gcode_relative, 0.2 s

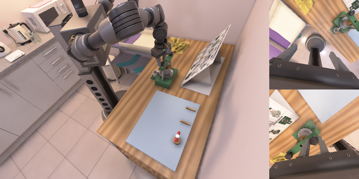R 506 -194 221, 0 0 -100, -80 -59 0, 29. L 367 121 413, 0 0 -100, 0 -100 0, 110. Camera 484 -844 766, -19 63 -76, 98 7 -19

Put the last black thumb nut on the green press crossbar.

T1 G91 G1 X0.2 Y0.0 Z-4.8 A0.0 B0.0 C0.0 S20.0
